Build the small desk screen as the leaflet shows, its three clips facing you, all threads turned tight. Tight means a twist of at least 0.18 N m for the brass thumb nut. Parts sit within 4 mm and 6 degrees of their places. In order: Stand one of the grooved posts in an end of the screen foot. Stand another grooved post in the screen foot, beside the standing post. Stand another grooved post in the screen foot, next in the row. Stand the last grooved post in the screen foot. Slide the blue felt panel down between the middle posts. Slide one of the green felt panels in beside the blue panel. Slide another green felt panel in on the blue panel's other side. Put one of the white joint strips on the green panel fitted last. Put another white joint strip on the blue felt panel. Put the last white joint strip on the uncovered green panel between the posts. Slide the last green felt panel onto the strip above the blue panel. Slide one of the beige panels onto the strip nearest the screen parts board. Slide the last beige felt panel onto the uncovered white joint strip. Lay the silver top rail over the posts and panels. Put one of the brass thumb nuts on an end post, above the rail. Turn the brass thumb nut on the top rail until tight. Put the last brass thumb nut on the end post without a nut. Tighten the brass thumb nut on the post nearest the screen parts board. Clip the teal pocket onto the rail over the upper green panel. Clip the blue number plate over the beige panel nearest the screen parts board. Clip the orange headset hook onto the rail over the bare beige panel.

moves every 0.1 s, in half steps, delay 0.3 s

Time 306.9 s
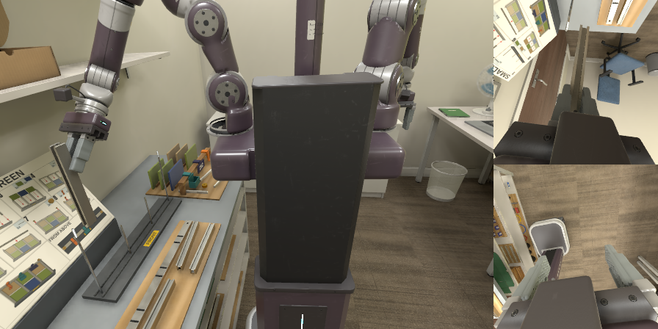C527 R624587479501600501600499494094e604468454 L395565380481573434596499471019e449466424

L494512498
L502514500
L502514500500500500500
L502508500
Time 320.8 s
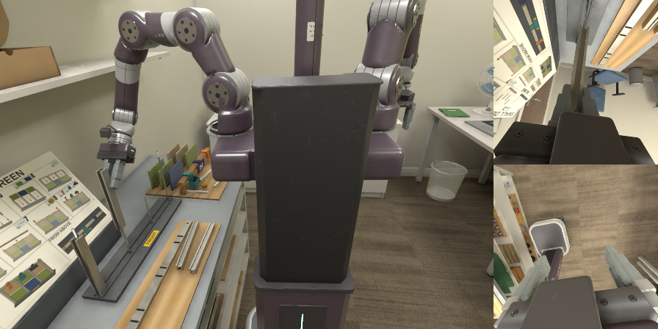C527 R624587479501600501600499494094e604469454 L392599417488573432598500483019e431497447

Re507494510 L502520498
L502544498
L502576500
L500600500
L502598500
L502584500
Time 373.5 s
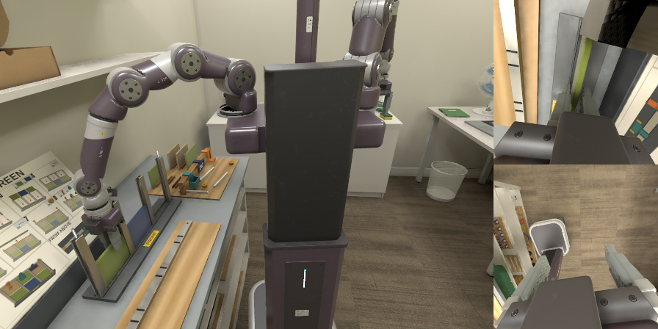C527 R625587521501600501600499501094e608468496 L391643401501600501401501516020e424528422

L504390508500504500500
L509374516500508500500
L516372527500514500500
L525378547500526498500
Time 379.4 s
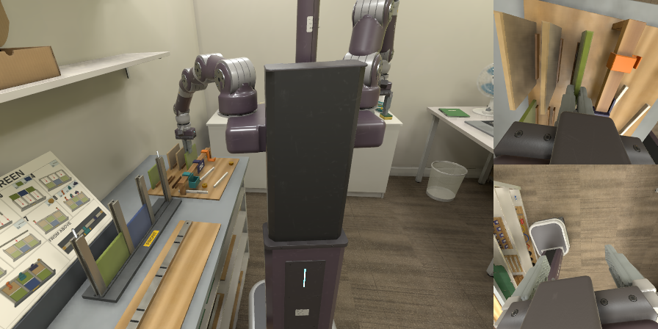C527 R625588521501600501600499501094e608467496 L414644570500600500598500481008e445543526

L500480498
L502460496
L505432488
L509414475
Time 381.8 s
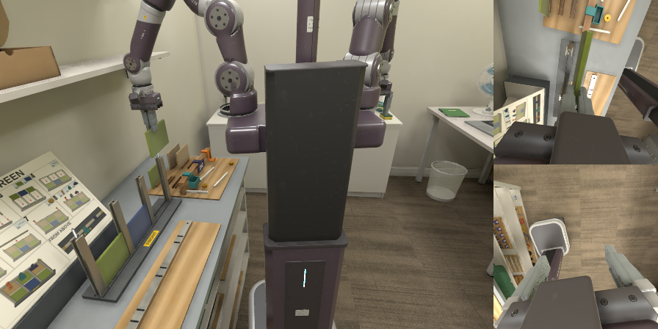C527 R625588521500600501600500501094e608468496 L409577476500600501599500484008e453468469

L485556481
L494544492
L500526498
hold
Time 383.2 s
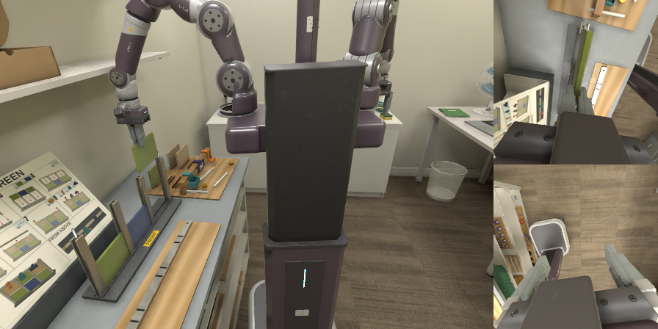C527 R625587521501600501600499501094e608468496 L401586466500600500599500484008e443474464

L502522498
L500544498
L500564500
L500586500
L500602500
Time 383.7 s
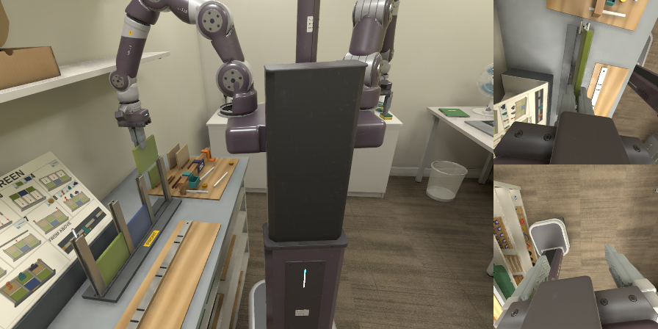C527 R625588521501600501600499501094e608468496 L401591466500600500599500484008e440477464

L500606500
L500606500
L502608500
L504606500
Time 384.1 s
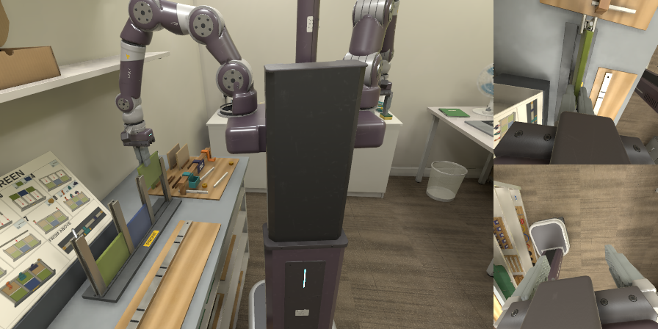C527 R625587521501600501600499501094e608468496 L401609466501600500599499484008e432487464

L502596500
L500580498
L502554498
L502530500
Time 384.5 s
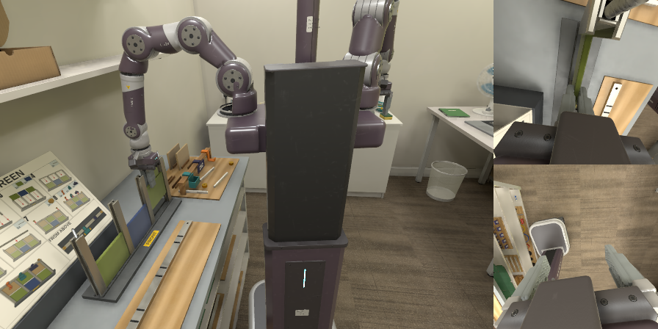C527 R625587521501600501600499501094e608468496 L401632466501600500599499484008e422506465

L502512500
hold
L502506500
hold
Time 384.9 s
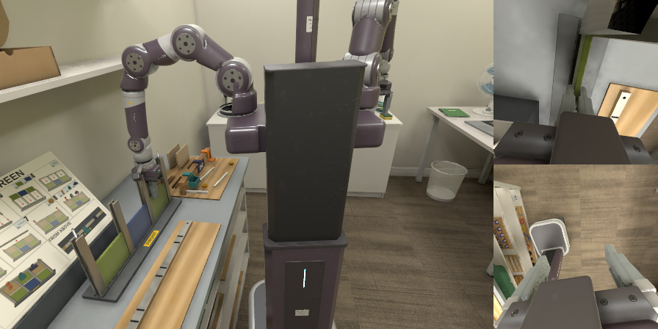C527 R625587521501600501600499501094e608468496 L401642466500600500599500484008e419517465

L502506500498500498512
hold
L500498500500500500500
L500480500
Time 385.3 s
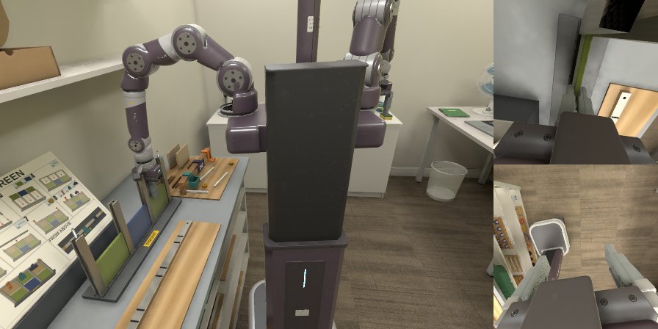C527 R626588521501600501600499501094e608468496 L401642466500600500599500484020e419518465

L504462500
L520446507
L541440516500502500500
L568454530500504500500
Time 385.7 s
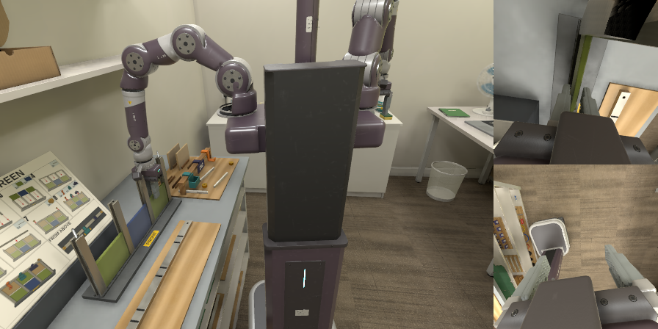C527 R625587521501600501600499501094e608468496 L401640466500600500599500484020e419517465

Re500500498 L591474543500506500500e518464541
L601494546500506500500e519484551
L603506546500506498500e523502557
L605514552500508498500e528514569
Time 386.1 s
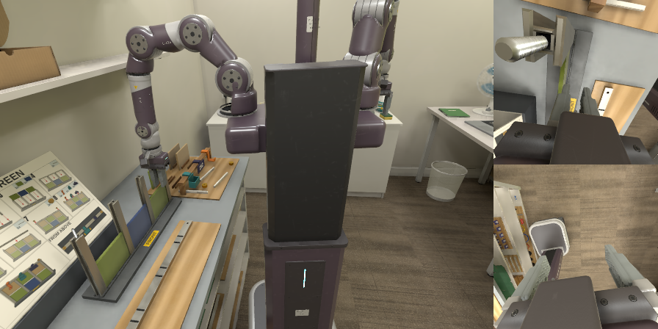C527 R625587521501600501600499501094e608468496 L411630471500600500598500482020e424506468

L606516558500508498500e535520584
L606518568502508500500e548526601
L601520578504510500500e565528614
L587522593504512500500
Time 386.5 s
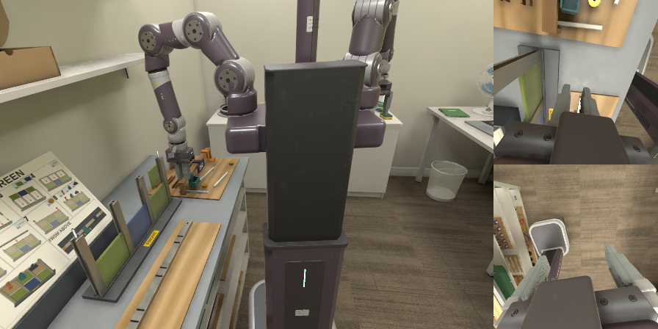C527 R625587521501600501600499501094e607468496 L433632481500600499597500477020e429505481

L572524602504512498500
L548526609502512498500
L524528609500512498500
L510528598502510496500
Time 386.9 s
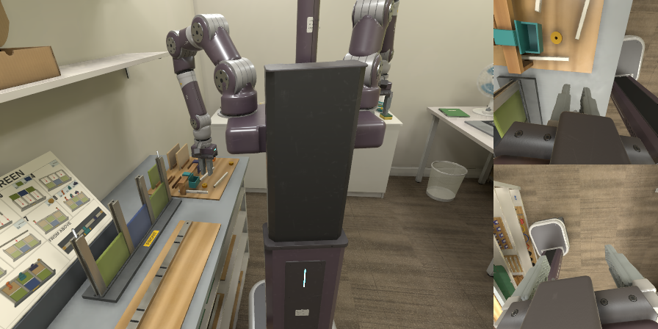C527 R625588521501600501600499501094e607468496 L452636499499600500595501470020e442510505

L503528584502508498500
L499528554
L499528526502502500500
L500520506
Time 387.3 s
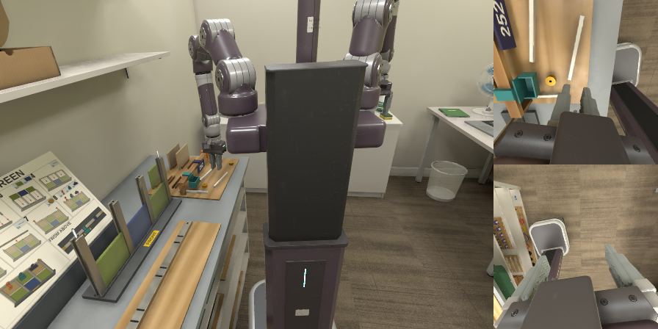C527 R626588521501600501600499501094e607468496 L457643523500600499593500462020e458516522

L500508500
hold
hold
hold
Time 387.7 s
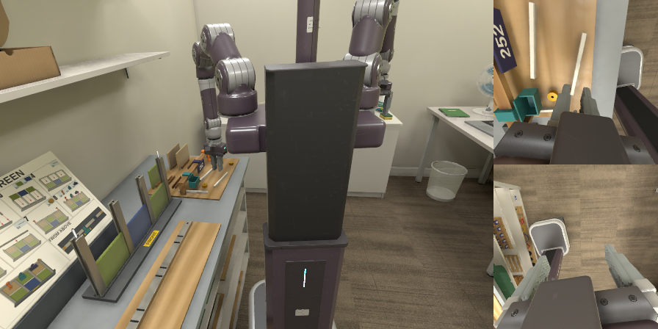C527 R625588521501600501600499501094e607468495 L457647526500600500592500461020e459521523

hold
L502516500
L502534504
L503554510502502500500
L503562514
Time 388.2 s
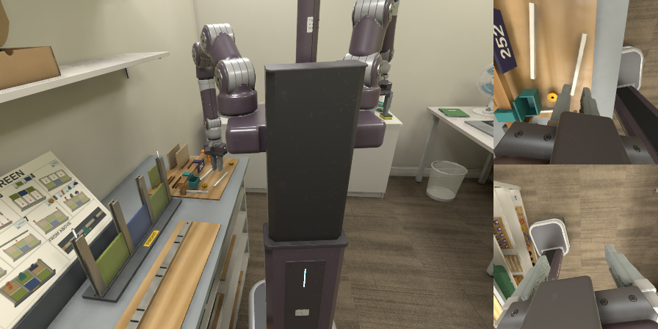C527 R626588521501600501600499501094e607468496 L457648527500600500592500461020e459522524

L500552508502500500500
L500534502
L500522498
L500518498
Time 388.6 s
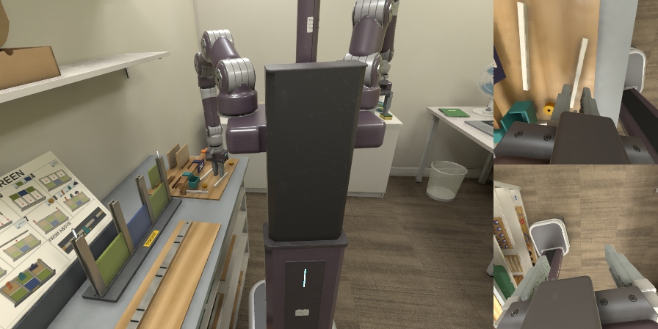C527 R626588521501600501600499501094e607468496 L457658529500600500592500460020e459532525

L500510498
hold
L500500500
L500498500500500500487
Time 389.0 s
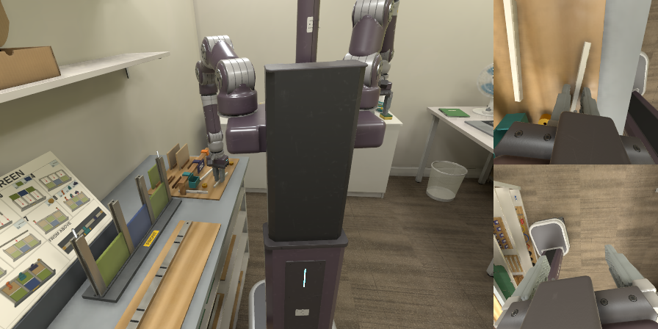C527 R626588521501600501600499501094e607468495 L457665529500600501592500461020e459538525

hold
hold
hold
hold
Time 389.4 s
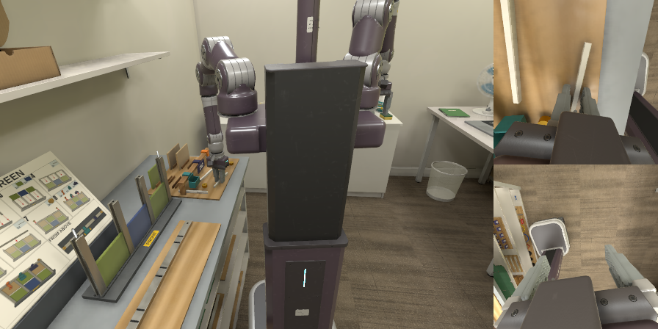C527 R626588521501600501600499501094e607468496 L457665529500600501592500461020e459538526

hold
hold
hold
hold
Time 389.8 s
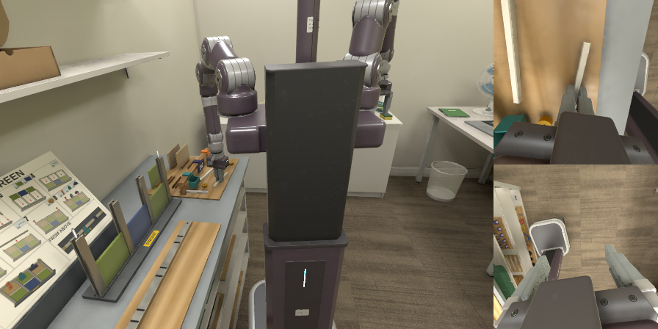C527 R626588521501600501600499501094e607468496 L457665529500600501592500461008e459538526

hold
Le496500508
Le493500514
Re498502500 L500500498e489500523
Re500500502 Le489502523
Re500500504 Le491502521
Re500500504 Le491502519
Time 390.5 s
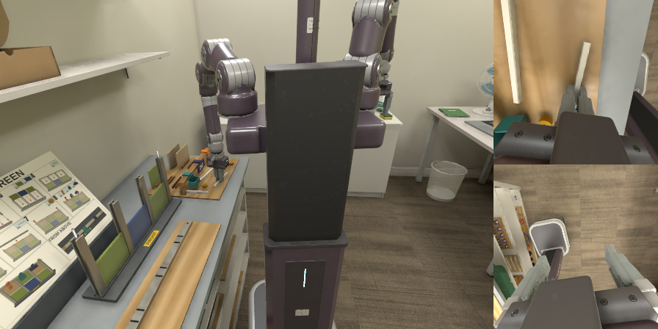C527 R626588521501600501600499501094e607468495 L457665529500600501592500461008e458538528

hold
Re500500504 Le495502512
hold
L500494498
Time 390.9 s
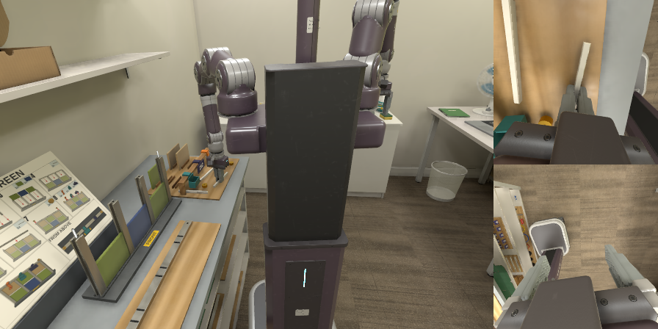C527 R625588521501600500600499501094e607468496 L457665529500600501592500461008e456538532

L500478498
L498462494
L493454484500498500500
L484446465500496500500
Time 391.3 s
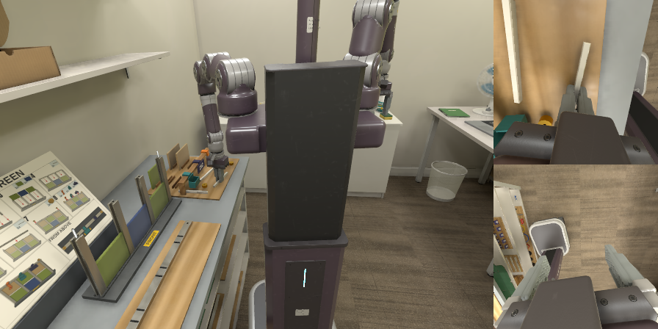C527 R625588521501600500600499501094e608468496 L457664529500600501592500461008e456538533

Re500500498 L470432440498494500500e448440475
L457422422498492500500
L449418415500490500500
L443418417500490500500
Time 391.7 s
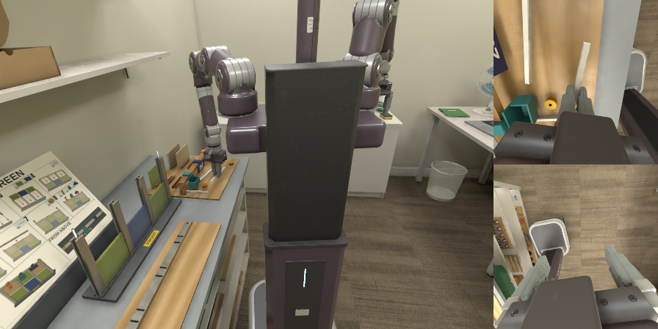C527 R626588521500600500600500501094e608468496 L455654524500600501593500462008e453529532

L437416417500492502500
L433416418498492502500
L429420420498492500500
L428422424498492500500
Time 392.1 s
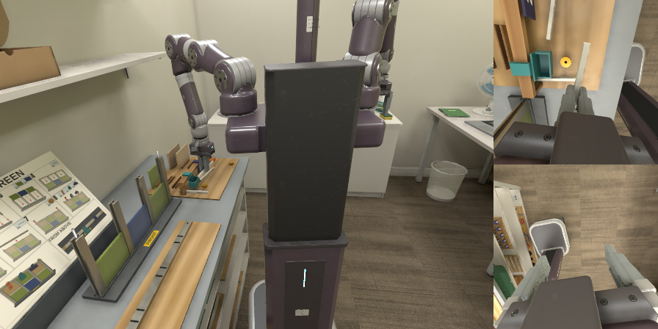C527 R625588521501600500600499501094e607468496 L442634505500600502595500469008e433509513

L424422426498492500500
L428430436498492500500
L443446449496494500500
L456462466498496500500
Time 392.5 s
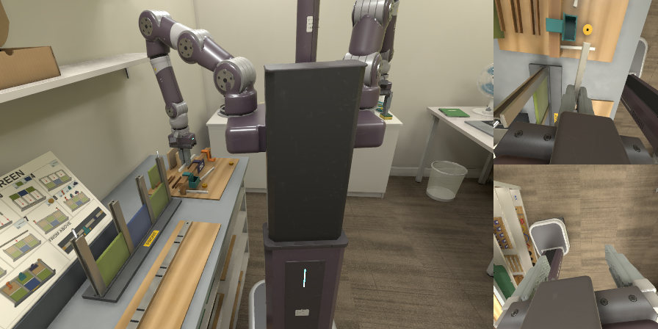C527 R625587521501600501600499501094e607468496 L427617489500600501597500475008e426491489

L461468476500496500500
L463468476500496500500
L458464468
L443454455500496500500
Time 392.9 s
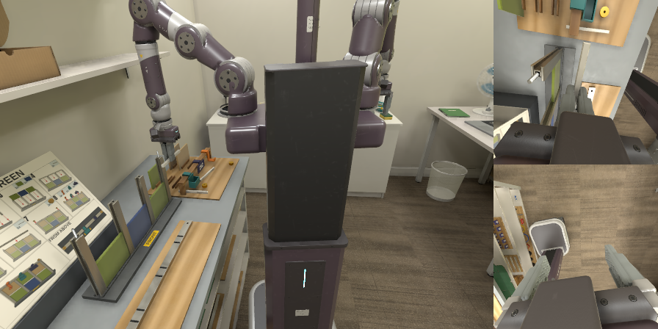C527 R625587521501600501600499501094e607468496 L418609481500600500598500478008e428484480

L437460452500494500500
L446492461500494502500
L464526474
L483540489
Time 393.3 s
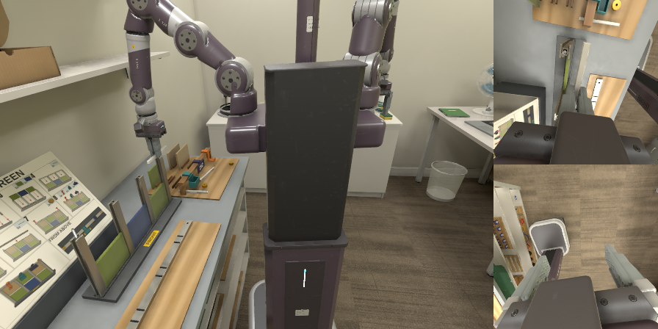C527 R625587521501600501600499501094e607468496 L406600472500600501598500482008e430478469

L496536496
L500520500
hold
hold
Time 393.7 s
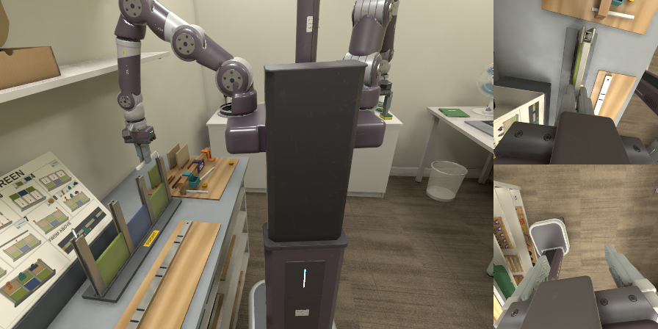C527 R625587521501600501600499501094e607468496 L401607469500600501599500483008e425484467

hold
hold
L504508500498500498500
L506520500
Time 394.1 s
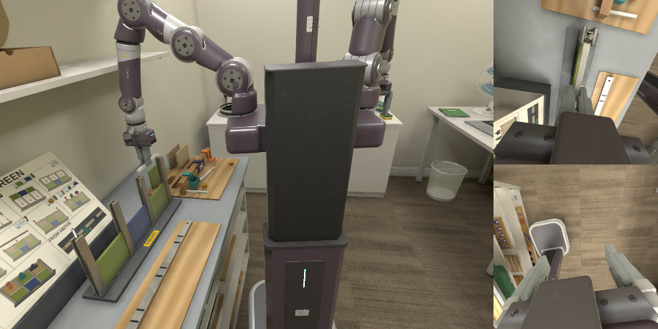C527 R625587521501600501600499501094e607468496 L401608469499600501599501483008e424485467

L506540500
L502560498500498500500
L502582498
L502594498500500500500
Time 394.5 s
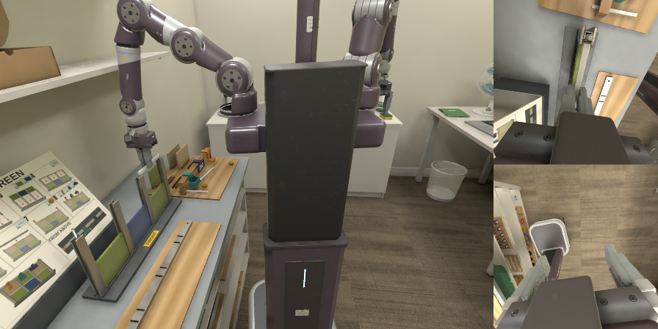C527 R625587521501600501600499501094e607468496 L401611469500600500599500483008e423487468

L502590500
L502576500
L502550500
L502528500
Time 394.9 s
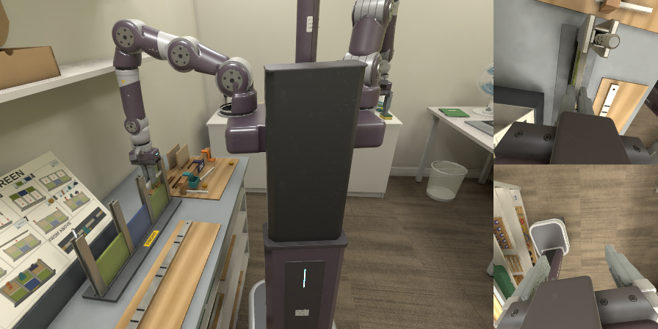C527 R625587521501600501600499501094e607468496 L401631469501600499599499484008e414506469

L502510500
hold
hold
hold
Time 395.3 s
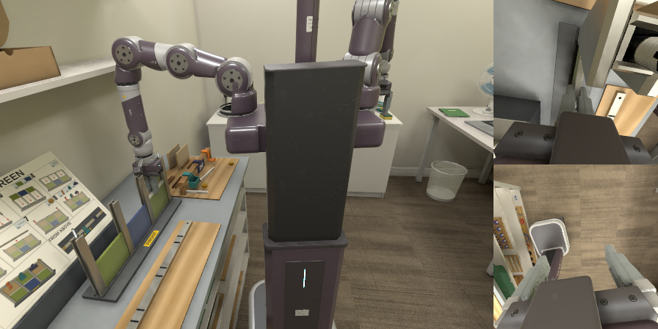C527 R625587521501600501600499501094e607468496 L401638469501600500599499484008e412512469

L502506500500500500512
hold
L500500498
L502480498
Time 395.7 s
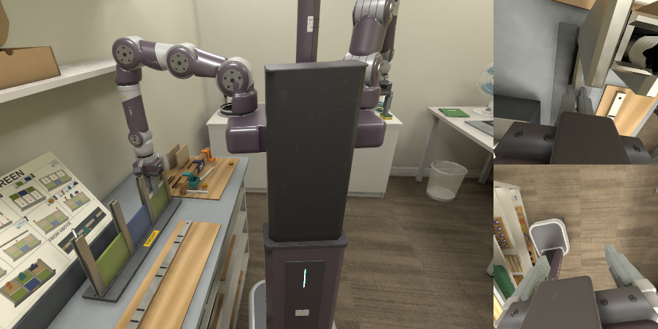C527 R626588521501600501600499501094e607468496 L401638469500600500599500484013e412512469

L504460500
L508432506
L519412511
L540414526500504498500
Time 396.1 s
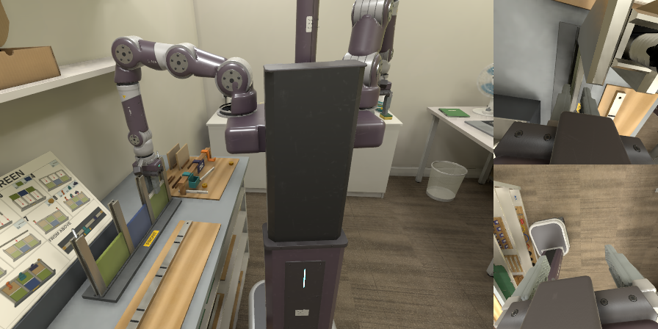C527 R625587521501600501600499501094e607468496 L401637469500600500599500484020e412512469

L563432544500506498500
L584468559500506498500
L596500569500506498500
L598520574498508498500
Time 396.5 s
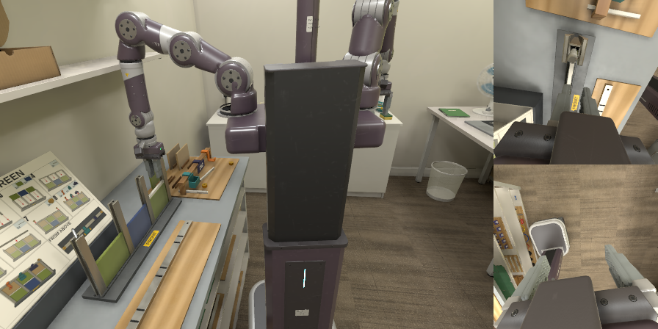C527 R625587521501600501600499501094e607468496 L409619474500600500598500482020e420493473

L595530579500508498500
L587536587500508498500
L580538594500508498500
L566540600500510498500
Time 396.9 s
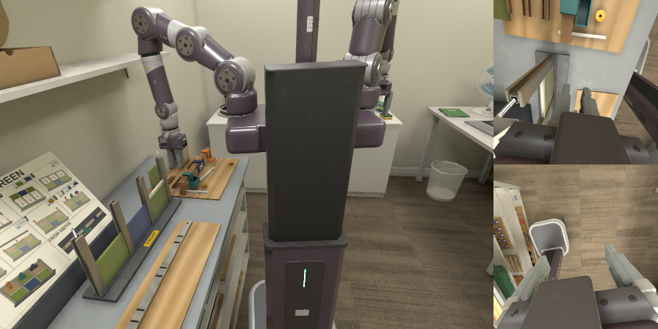C527 R625587521501600501600499501094e607468496 L426621488501600498597499477020e424493487

L548540607500510498500
L527542613500510498500
L509540614500510498500
Re500500502 L494536601498508500500e540544540
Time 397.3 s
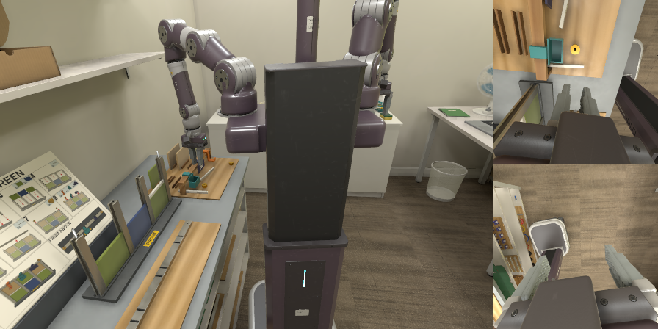C527 R625588521501600501600499501094e607468496 L441629509502600497596498471020e435501511

L483532587494508506500
L480530575494508508500
L486532571496506506500
L489534557498504504500
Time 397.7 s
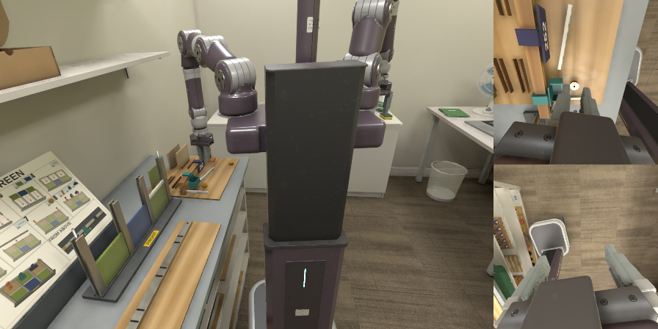C527 R625588521501600501600499501094e607468496 L441638533501600493593497464020e448513526

L494532528
L496524508
hold
hold
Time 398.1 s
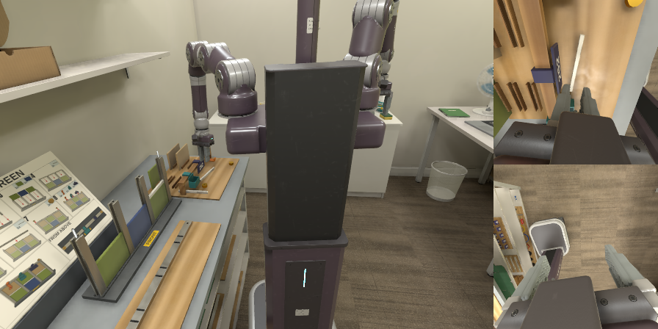C527 R626588521501600501600499501094e607468496 L439644544497600490592499461020e451521530

L502498498
hold
L502508500
L502522500
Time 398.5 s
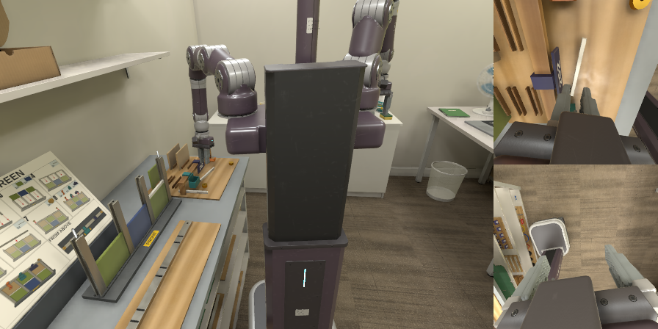C527 R625588521501600501600499501094e607468496 L439647545497600491592499461020e451524531

L502540502
L502560502
L502562502502502502500
L502546500
